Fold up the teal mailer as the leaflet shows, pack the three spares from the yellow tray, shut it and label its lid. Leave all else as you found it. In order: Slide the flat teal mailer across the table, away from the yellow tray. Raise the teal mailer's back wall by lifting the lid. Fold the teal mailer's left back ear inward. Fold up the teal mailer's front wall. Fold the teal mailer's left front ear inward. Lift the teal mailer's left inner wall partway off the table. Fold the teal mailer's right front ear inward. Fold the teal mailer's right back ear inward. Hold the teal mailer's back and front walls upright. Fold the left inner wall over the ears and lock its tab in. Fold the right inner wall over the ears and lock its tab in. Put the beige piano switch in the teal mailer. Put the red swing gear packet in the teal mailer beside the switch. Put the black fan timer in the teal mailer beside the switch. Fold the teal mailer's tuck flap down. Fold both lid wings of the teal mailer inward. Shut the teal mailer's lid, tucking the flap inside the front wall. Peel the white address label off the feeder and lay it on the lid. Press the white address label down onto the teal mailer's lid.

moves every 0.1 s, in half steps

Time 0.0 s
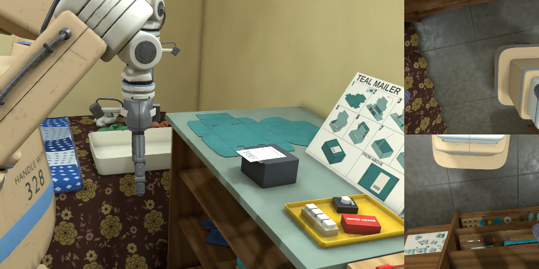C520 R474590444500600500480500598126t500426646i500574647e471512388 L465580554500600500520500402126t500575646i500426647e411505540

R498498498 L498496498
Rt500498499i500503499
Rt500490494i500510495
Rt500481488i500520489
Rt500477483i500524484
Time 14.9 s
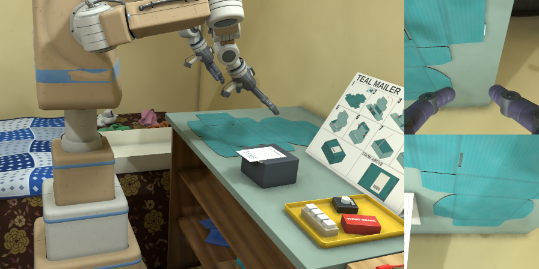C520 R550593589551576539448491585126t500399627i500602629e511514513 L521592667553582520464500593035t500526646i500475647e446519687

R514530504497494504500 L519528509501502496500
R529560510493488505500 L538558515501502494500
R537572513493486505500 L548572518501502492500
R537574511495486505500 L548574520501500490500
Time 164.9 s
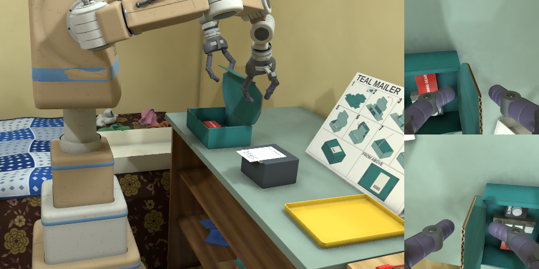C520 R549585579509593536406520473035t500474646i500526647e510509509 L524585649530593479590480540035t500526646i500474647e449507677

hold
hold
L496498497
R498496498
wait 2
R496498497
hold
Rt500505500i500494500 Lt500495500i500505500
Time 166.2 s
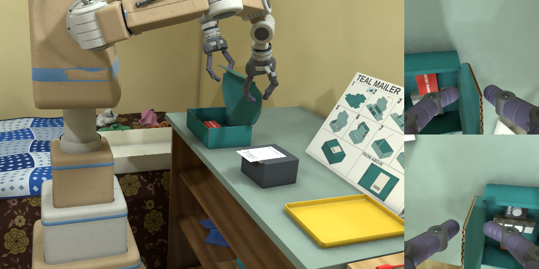C520 R549585578509593536406520473023t500480646i500519646e510509509 L523585649530593479589480540024t500520646i500480647e449507677

Rt500505500 Lt500495500i500505500
Rt500505500i500495500 Lt500495500i500505500
Rt500505500i500495500 Lt500495500i500505500
Rt500505500i500495500 Lt500495500i500505500
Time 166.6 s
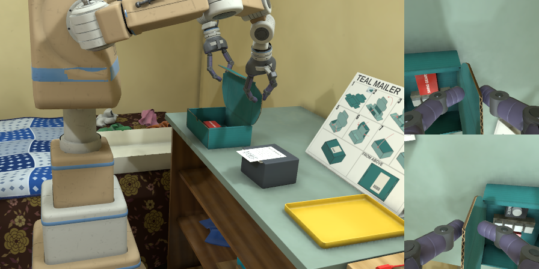C520 R549585578509593536406520473010t500486646i500513647e510509509 L523585649530593479589480540011t500514646i500486647e449507677

Rt500505500i500495500 Lt500495500i500506500
Rt500505500i500495500 Lt500495500i500506500
Rt500505500i500494500 Lt500495500i500506500
Rt500501499i500498499 Lt500499500i500503500
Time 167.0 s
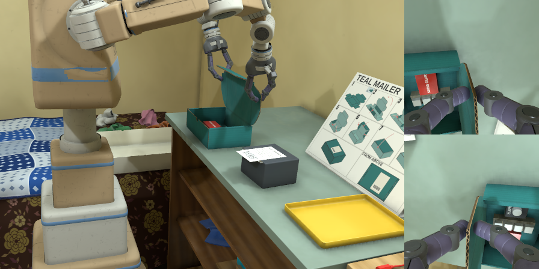C520 R549585578510593536406520473000t500491647i500509648e510509509 L523585649530593479589480540001t500509647i500491648e449507677

Rt500506497i500490495 Lt500494497i500509495
Rt500512494i500482490 Lt500488493i500518490
Rt500516492i500477487 Lt500484491i500523486
R492496497500510502500 L492496497498490502500i500522488
R484496496501526506500 L485496494493474505500
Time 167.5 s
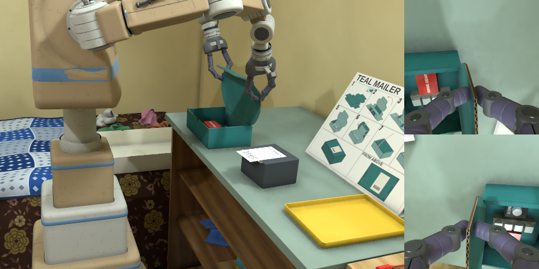C520 R549585578510593535405519476000t500493645i500507646e510509509 L523585648530593479589481542000t500507645i500493646e449507678

R478498495503538510500e499502494 L481498489491462507500
R474498495504540513500 L479498487489460507500
R472498496504540513500 L478498485487458506500
R474498499506540513500 L478496483485460506500
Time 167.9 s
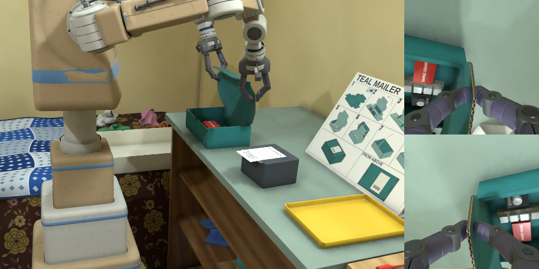C520 R544585577512593534401511505000t500493645i500507646e510509505 L519585647531593481573489568000t500507645i500493646e447509681

R473500503510540513500 L480498481483460504500
R471500504514538514500 L481500477482462502500
R471500504517536512500 L481502475480462499500e487516521
R471504506519536513500 L483502476478462495500e485518522
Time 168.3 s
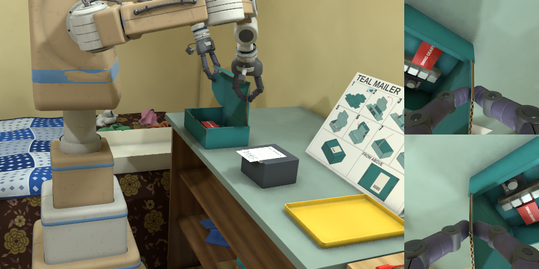C520 R539585577514591539406500534000t500493645i500507646e511513500 L515586643536591479550500587000t500507645i500494646e444512685

R471504506521536511500 L483504476477464493500e483522524
R471506506523536509500 L483506476475466491500e480528526
R473508509527534508500 L485508474475466489500e480534526
R473510509529532508500 L485508474475466489500
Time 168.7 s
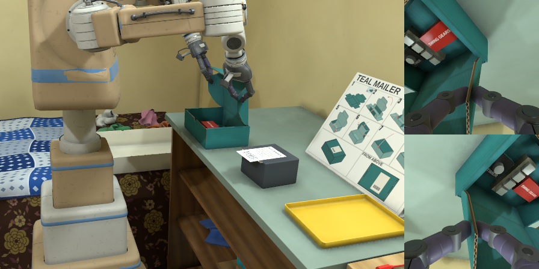C520 R535586578519586547417489555000t500494645i500507646e511519491 L512587639546586476529512595000t500507644i500493646e439517691

R475510509529532506500 L487510476474468484500
R476510511532530502500 L489510476474470480500
R476512513534528500500 L491510477475472479500t500487494i500523487
R478512513534526498500 L491512477475474477500
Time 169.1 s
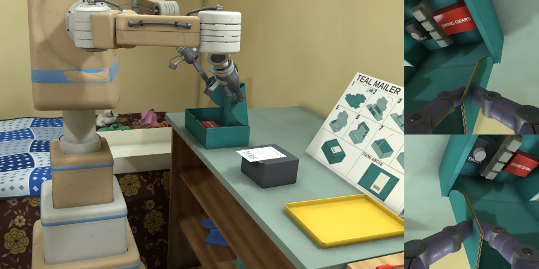C520 R530588581531573561434471569000t500494644i500508647e510527484 L510588634563573474506529596000t500506644i500492647e434525696

R478512511535526496500 L493512477473474472500
R480512514537524495500t500512495i500476487e487566474 L493512475476476471500
R478516511534520488500e481580473 L489514476482480469500
R477520503525512479500 L484520482494488469500
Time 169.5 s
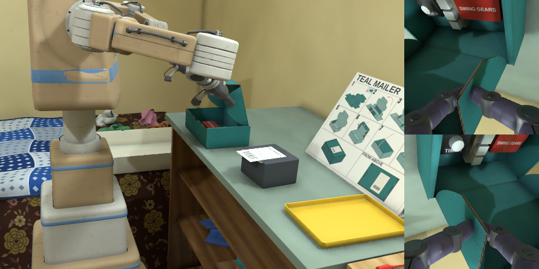C520 R526591584545555570444456570000t500495644i500509647e507541479 L509591630580555476497544590000t500505644i500492647e429540699

R474524499518504472500e455620472 L480524483504494468500t500489495i500525485e445628491
R476528495514502468500t500510495i500474485e438634480 L478528487510498467500e435646473
R481530491514502468500 L479530493511498465500e439636456
R483534490515502464500 L480534497513498463500e450610449
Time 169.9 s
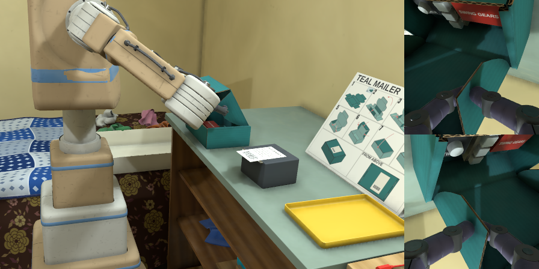C520 R521596583556537574438460567000t500495644i500509648e497565474 L505596627591537480504540591000t500506644i500491647e417567694

R485540490513500459500i500473484 L482540498515500460500
R487546490512500457500 L484544498518502458500
R487548492511498459500 L484546498519502462500
R489538494508496469500 L486536496514502472500
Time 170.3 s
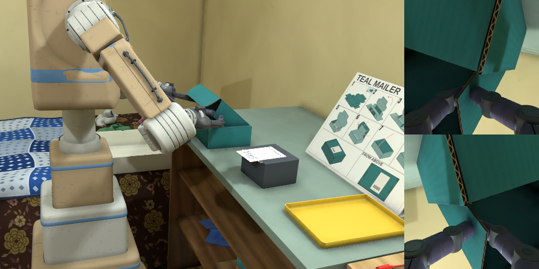C520 R519603581563516576429471564000t500495644i500509647e485580477 L502604627597516482513529595000t500505644i500491647e409581686

L492516497508502487500t500490496i500526484
R496504499 L496502497503502496500
R496500499500500498500
hold
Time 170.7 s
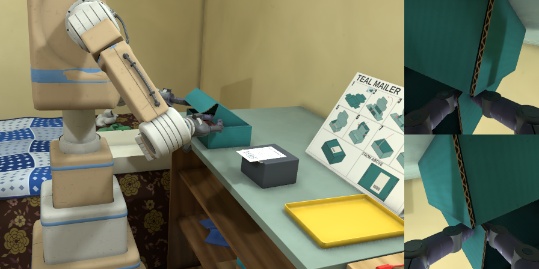C520 R518607581563508577426477563000t500495644i500509647e484582477 L501607627598508481516523596000t500506644i500492647e408583684

Rt500509497i500474485
Rt500504499i500487494
R498498500t500500499i500501500
Rt500498500i500502500
Rt500496500i500504500
Rt500487501i500512499
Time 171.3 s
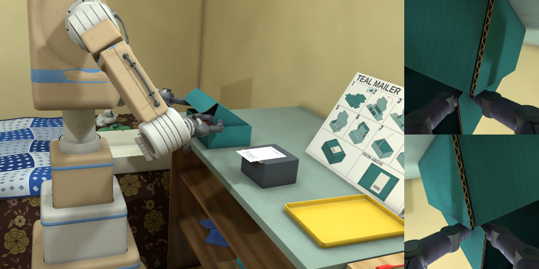C520 R518607581563508577426477563003t500492644i500511648e483582477 L501607627598508482516523596000t500506644i500492647e408583684

Rt500474501i500523499
Rt500471500i500520499
Rt500477499i500512499
Rt500495500 Lt500490496i500527483
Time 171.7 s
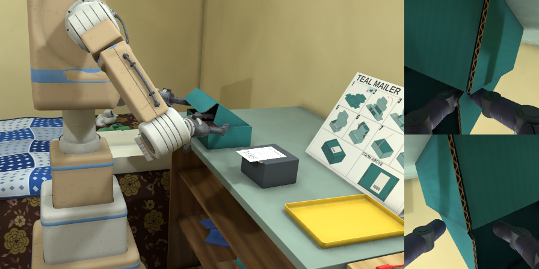C520 R518607581563508578425477563054t500462645i500532647e484582477 L501607627598508481516523596000t500506644i500492647e408583684

Rt500504501
R488496486t500507501
R472494466
R462492451
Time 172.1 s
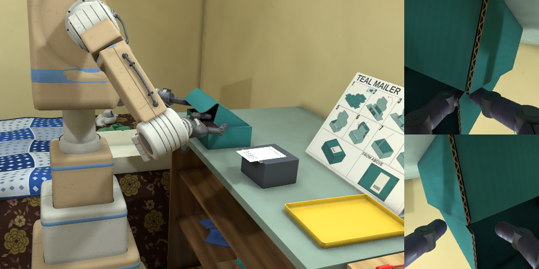C520 R516607578563508577426477563050t500466646i500533646e482582474 L501607627598508481516523596000t500506644i500492647e408583684

R458492448
R473472446492494497500
R495436443477482493500
R507414461472464486500
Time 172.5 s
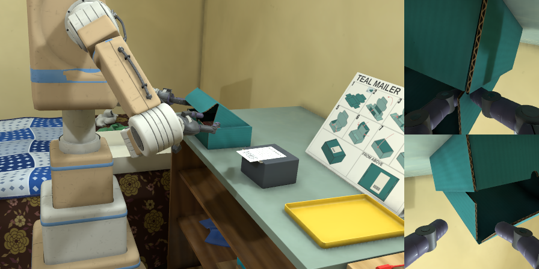C520 R510600566558513580422484560050t500467646i500533646e481572461 L501607627598508481516523596000t500506644i500492647e408583684

R503418490475444479500
R496428518470436484500
R490438533456438494500 Lt500491497
R488444543442444496500e566390537 L498498500
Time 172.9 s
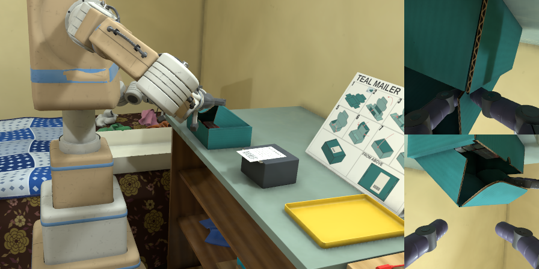C520 R509586568528525593404501529050t500467646i500533646e488545451 L501607627598508482516523596000t500506644i500492647e408583684

R486452559429460491500
R486460577422476478500 Li500528482
R484470593434486465500
R480480604447486461500
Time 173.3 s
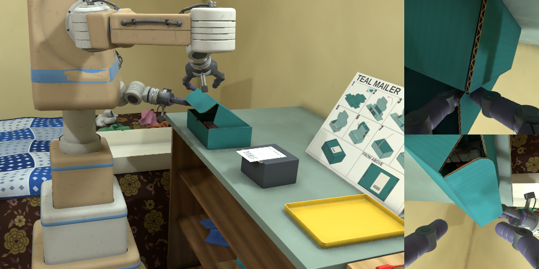C520 R506579581511565575402517499050t500467646i500533646e508521481 L501607627598508482516523596000t500506645i500492647e408583684

R482498607458480470500e512414701
R486514605462476483500e487446678
R495530598469480490500
R499538587479486493500
